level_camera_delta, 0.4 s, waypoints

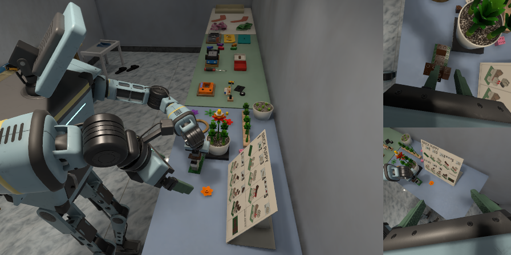R -60 437 372, 46 82 35, 60 0 -80, 110. L 10 853 846, 10 91 40, 97 0 -25, 36. Base. Camera 1753, -2 63 78, 100 3 0

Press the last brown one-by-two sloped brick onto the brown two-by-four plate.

R500500500 L499479505500503500500 B500500500
